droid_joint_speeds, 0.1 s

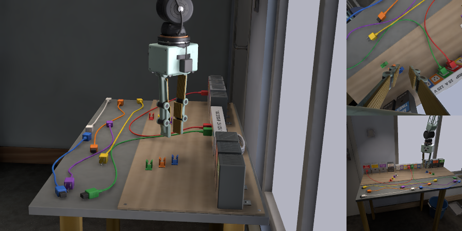R joints -21 45 117 1 17 64, 666 246 904, 1 1 -100, 69 72 1, 36. Torso joints 222. Base. Camera 729 -1161 1330, -4 96 -27, 100 5 3

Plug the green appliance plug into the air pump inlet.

[0.13, -0.05, 0.23, 0.01, -0.18, 0.57, 0.79, 0.000, 0.000, 0.000, 0.00]
